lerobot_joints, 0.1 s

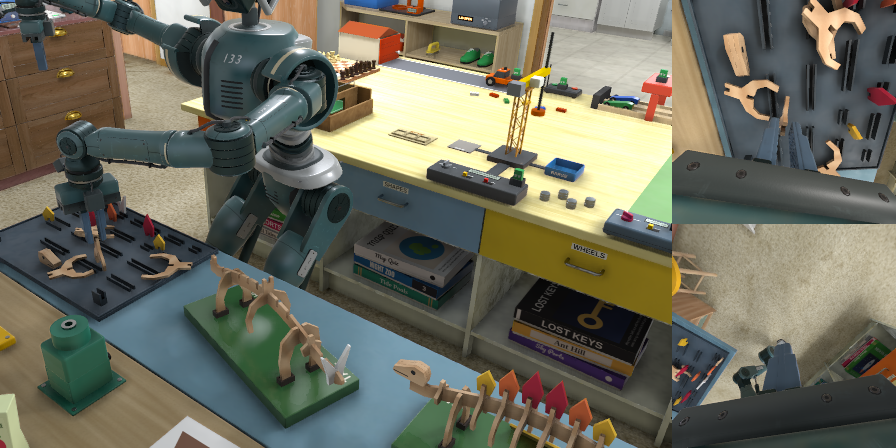R joints 138 82 -113 96 -80 114 44, 365 -480 279, -1 1 -100, -48 -88 0, 0. L joints 86 29 -90 86 -93 87 -38, 512 119 83, 0 -1 -100, -100 8 0, 15. Torso joints 309. Base. Camera 903 1273 745, -59 -64 -49, -75 66 3
{"right_j1.pos": 137.7, "right_j2.pos": 81.9, "right_j3.pos": -112.8, "right_j4.pos": 96.4, "right_j5.pos": -80.2, "right_j6.pos": 113.9, "right_j7.pos": 43.9, "right_grip.pos": 0, "left_j1.pos": 86.1, "left_j2.pos": 28.9, "left_j3.pos": -90.4, "left_j4.pos": 85.5, "left_j5.pos": -92.9, "left_j6.pos": 86.8, "left_j7.pos": -37.8, "left_grip.pos": 14, "t1.pos": 309.2, "forward.pos": 0.0, "left.pos": 0.0, "turn_left.pos": 0.0}

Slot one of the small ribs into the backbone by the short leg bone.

{"right_j1.pos": 137.7, "right_j2.pos": 81.9, "right_j3.pos": -112.8, "right_j4.pos": 96.4, "right_j5.pos": -80.2, "right_j6.pos": 113.9, "right_j7.pos": 43.9, "right_grip.pos": 1, "left_j1.pos": 85.3, "left_j2.pos": 28.8, "left_j3.pos": -90.8, "left_j4.pos": 85.4, "left_j5.pos": -93.6, "left_j6.pos": 85.9, "left_j7.pos": -37.8, "left_grip.pos": 13, "t1.pos": 309.2, "forward.pos": 0.1, "left.pos": 0.2, "turn_left.pos": 0.0}
